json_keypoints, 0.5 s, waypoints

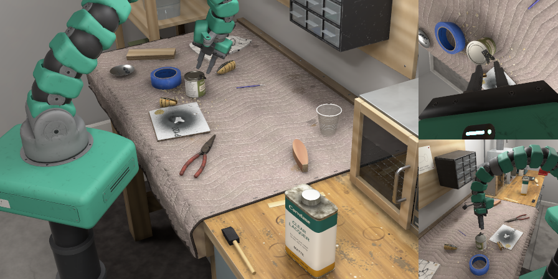R 602 -171 113, 5 38 -92, 1 -92 -38, 25. Camera -1072 -898 980, 78 34 -53, 36 -93 -7
{"arm": {"points": [596.3, -216.9, 224.3, 601.5, -150.2, 122.1, 602.0, -192.0, 104.9]}}

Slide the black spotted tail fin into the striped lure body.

{"arm": {"points": [593.2, -287.3, 174.5, 603.5, -177.2, 123.4, 602.1, -200.5, 89.4]}}
